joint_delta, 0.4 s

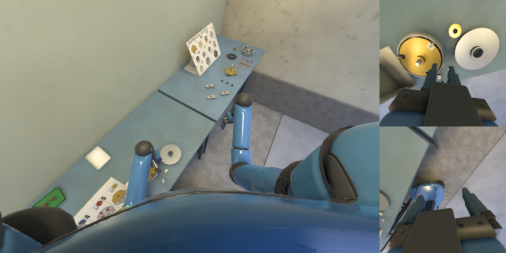R joints 15 11 104 0 -115 -15, 475 -324 179, 0 0 -100, 0 -100 0, 94. L joints -15 -12 116 0 -104 31, 349 147 101, 0 1 -100, 28 -96 0, 29. Torso joints 845. Base. Camera 96 -11 895, 50 -8 -86, -17 -99 0

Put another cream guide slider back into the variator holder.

L394478459505564885500 B500500500
